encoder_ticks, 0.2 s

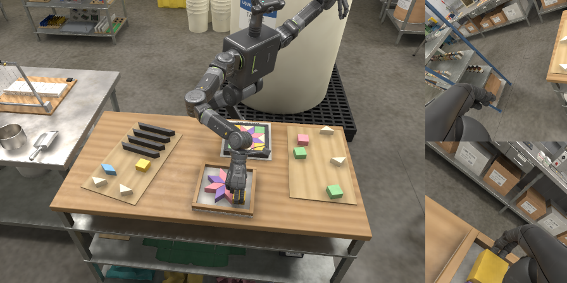R joints 87 69 -78 67 57 -69 53, 550 -626 65, 0 1 -100, 63 -78 -1, 45, tips 15 17 124, 24 78 126, 6 77 125, -10 43 56, -22 41 51. L joints 163 62 -86 107 115 -115 51, 266 288 451, 0 0 -100, -100 0 0, 96, tips 15 12 123, 21 -106 124, 4 -106 125, -13 -107 122, -28 -104 102. Torso joints 240. Base. Camera 1071 -1228 1100, -54 48 -69, 67 74 -1
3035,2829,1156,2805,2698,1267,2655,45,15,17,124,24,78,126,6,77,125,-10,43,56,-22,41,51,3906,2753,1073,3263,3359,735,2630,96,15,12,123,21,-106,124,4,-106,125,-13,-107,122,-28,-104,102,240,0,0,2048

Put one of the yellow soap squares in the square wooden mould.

3035,2828,1156,2803,2698,1267,2654,47,15,16,124,24,78,125,6,78,125,-10,41,56,-21,41,52,3906,2754,1073,3263,3359,735,2630,96,15,12,123,21,-106,124,4,-106,125,-13,-107,122,-28,-104,102,240,0,0,2048
